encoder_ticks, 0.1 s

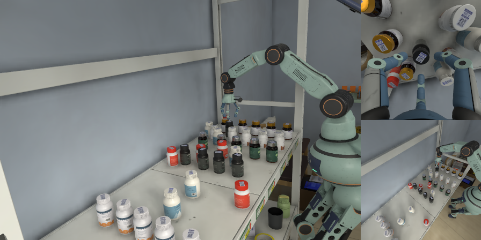R joints 40 39 74 5 62 -59, 453 -384 140, 0 0 -100, 96 28 0, 63, tips 0 -40 147, 34 20 146, -34 20 147. Torso joints 291. Base. Camera 588 1271 601, 11 -96 -27, -99 -9 -8
2505,2488,2892,2106,2754,1381,63,0,-40,147,34,20,146,-34,20,147,291,0,0,2048

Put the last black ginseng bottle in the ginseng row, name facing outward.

2502,2501,2897,2107,2737,1381,64,0,-40,147,35,20,147,-34,20,147,291,0,0,2048
